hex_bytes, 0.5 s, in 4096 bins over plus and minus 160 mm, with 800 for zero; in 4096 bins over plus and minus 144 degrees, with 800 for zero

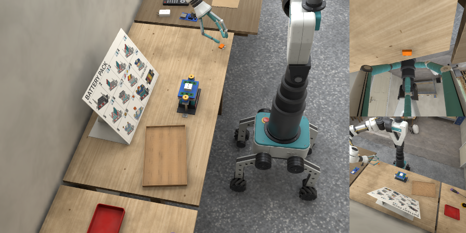R 160 1314 1506, 57 70 -43, 80 -36 47, 42, tips 0 -27 199, 24 14 199, -24 14 199. Base. Camera 2176, -5 79 61, 100 6 0

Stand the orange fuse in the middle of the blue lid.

82C7D783C800800800C27800800800800800800800800800800800800
